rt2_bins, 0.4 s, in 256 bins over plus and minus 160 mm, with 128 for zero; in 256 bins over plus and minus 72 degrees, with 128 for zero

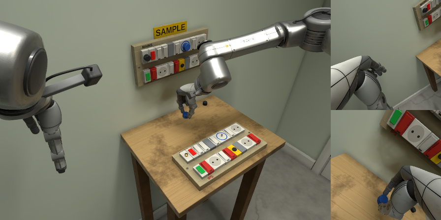R 661 -73 89, 1 0 -100, 100 1 1, 10, tips 15 31 134, 17 68 135, 7 47 72, -11 44 64. L 502 365 315, 0 0 -100, -100 0 0, 104, tips 9 10 133, 25 -112 135, 6 -113 135, -11 -113 131. Base. Camera 140 355 605, 67 -43 -60, -56 -83 -2

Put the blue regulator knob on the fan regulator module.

0 58 97 129 129 128 129 255 128 128 128 128 128 128 128 128 126 128 129 126 128 128 128 128 128 128 0 128 128 128 128 128 128 128 128 128 128 128 128 128 128 128
